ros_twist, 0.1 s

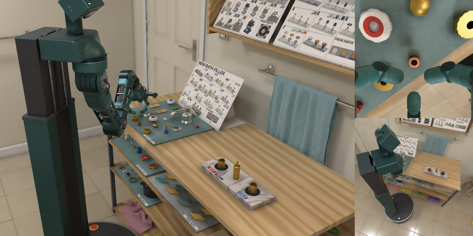R 120 435 70, 0 0 -100, -46 -89 0, 31, tips 0 -23 136, 20 12 137, -21 12 136. Base. Camera 712 -1275 899, -20 88 -42, 97 22 1

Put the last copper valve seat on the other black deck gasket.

twist: {linear: {x: 0.003, y: -0.001, z: -0.127}, angular: {x: -0.01, y: 0.00, z: 0.20}}
gripper: {position: 0.031}
thumb: {thumb_x: 0.000, thumb_y: 0.000, thumb_z: 0.000}
index: {index_x: 0.000, index_y: 0.000, index_z: 0.000}
middle: {middle_x: 0.000, middle_y: 0.000, middle_z: 0.000}
cmd_vel: {linear: {x: 0.000, y: 0.000}, angular: {z: 0.00}}
